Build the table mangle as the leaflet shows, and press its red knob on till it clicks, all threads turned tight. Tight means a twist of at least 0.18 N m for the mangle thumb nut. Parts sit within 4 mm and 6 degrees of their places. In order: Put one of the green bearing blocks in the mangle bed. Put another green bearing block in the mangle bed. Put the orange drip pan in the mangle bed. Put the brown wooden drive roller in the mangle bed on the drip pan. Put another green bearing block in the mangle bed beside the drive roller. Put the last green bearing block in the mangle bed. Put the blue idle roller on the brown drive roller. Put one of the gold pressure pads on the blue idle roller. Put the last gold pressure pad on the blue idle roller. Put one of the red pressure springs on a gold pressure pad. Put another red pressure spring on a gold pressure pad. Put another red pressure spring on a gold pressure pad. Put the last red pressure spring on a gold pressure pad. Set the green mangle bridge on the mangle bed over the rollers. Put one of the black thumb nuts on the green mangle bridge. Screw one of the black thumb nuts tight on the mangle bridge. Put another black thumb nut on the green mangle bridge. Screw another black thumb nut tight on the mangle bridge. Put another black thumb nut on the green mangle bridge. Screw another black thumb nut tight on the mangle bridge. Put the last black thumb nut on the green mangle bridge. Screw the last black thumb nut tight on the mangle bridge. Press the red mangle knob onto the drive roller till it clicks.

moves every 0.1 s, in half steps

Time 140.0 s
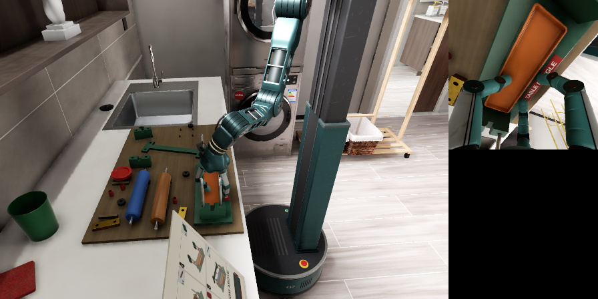C534 R491652427505600500600495507054t500467652i531518652m468518653e539602484

Rt500497501
R501506506
hold
Rt500499501
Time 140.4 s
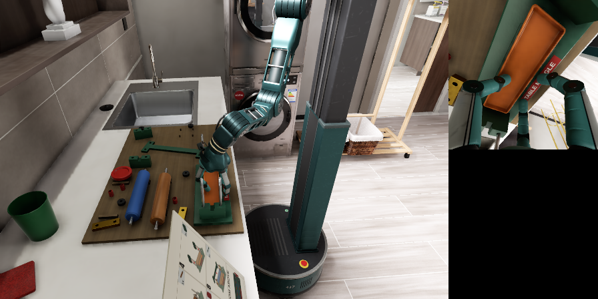C534 R491652427505600500600495507054t500466653i531518652m468518653e539602484

Rt500500501
Rt500501500
R500502502
R502502504t500502499
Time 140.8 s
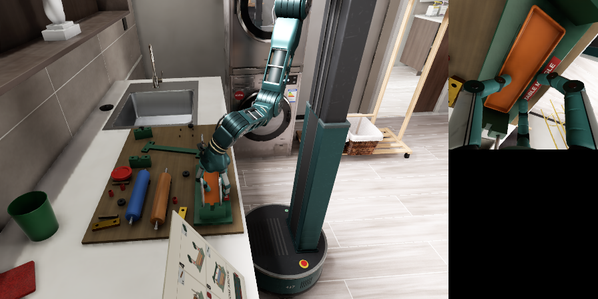C534 R491653428506600500600495507054t500467653i531518652m468518653e540602485

R501502506t500501498
R501500506
R499500506
R500500504t500499501
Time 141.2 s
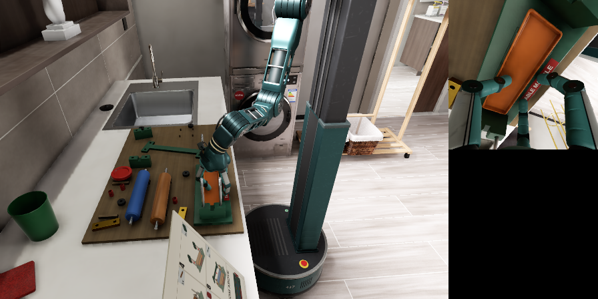C534 R491653429506600500600494506053t500468651i531518652m468518653e540603486

R500500502
hold
hold
R500480500t500494501i502501501m499501500
R496460500t500487500i506504500m494504500
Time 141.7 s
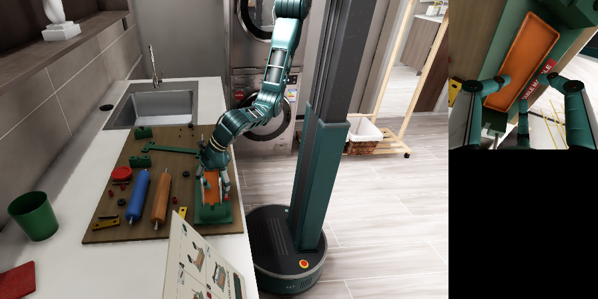C534 R491650429506600500600494507057t500464653i532519652m468519653e540603486

R473450492t500486500i510506500m490506500
R445450485500500502500
R410460478
R384474477502500504500t500499500
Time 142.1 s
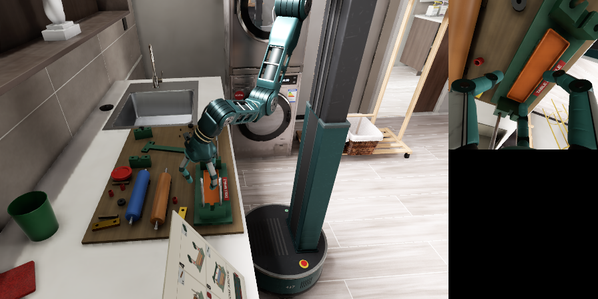C534 R477641426505600500600495506079t500452652i541524652m459524653e533598480

R371484484501500506500
R374492493499500506500
R391500502
R411506508498502504500
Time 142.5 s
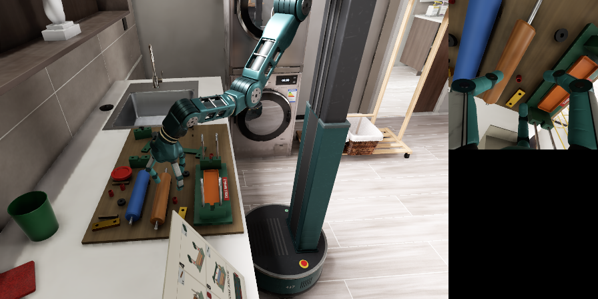C534 R452640424502600501600498506079t500452652i542524652m458524653e517586472

R441516511
R467522507500500504500
R488516503
R496506500
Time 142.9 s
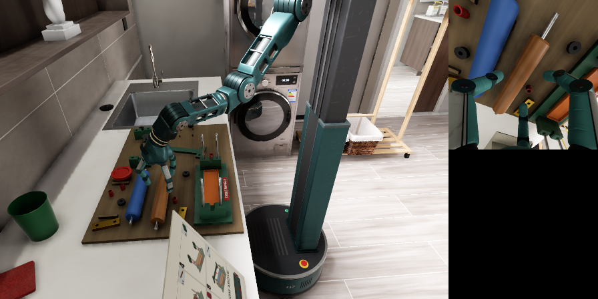C534 R446643426501600500600499506079t500452652i542524652m458524653e511581471

hold
hold
R501484494499500508500
R503474486498500518500
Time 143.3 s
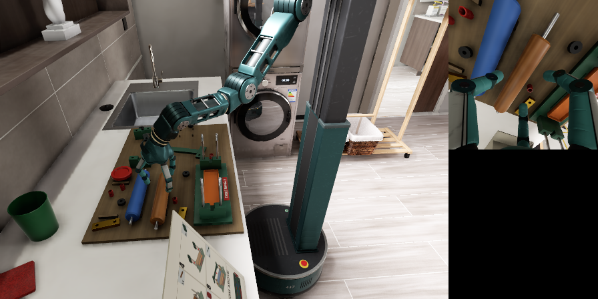C534 R445641425496600500600504506079t500452652i542524652m458524653e512582472

R506490478498500524500
R508514477498500524500
R506516482499500516500
hold
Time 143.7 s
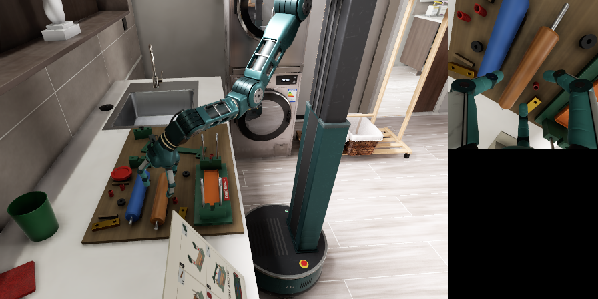C534 R446642421483598499598517506079t500452652i542524652m458524653e518586471

hold
hold
hold
hold
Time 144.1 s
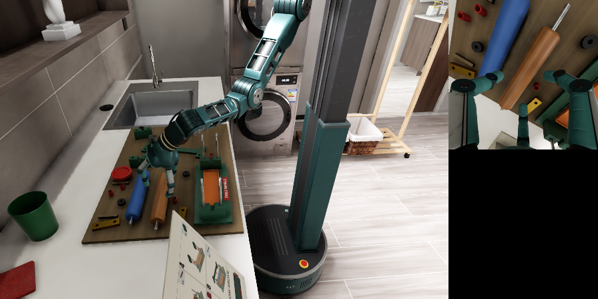C534 R446642421483598499598517506079t500452652i542524652m458524653e518586471

R502518500500498502500
R500538502
R500552502
R498552500
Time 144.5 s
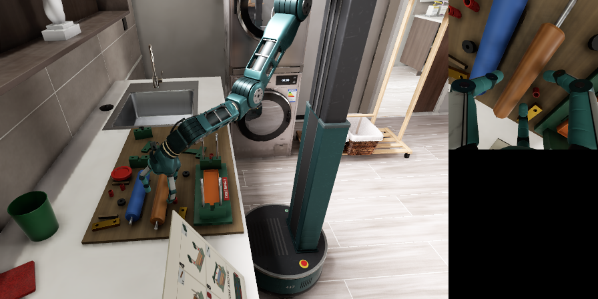C534 R446651421482598498598518507079t500452652i542524652m458524653e518586471

R500544500
R500530498500500500500
R500516500
hold
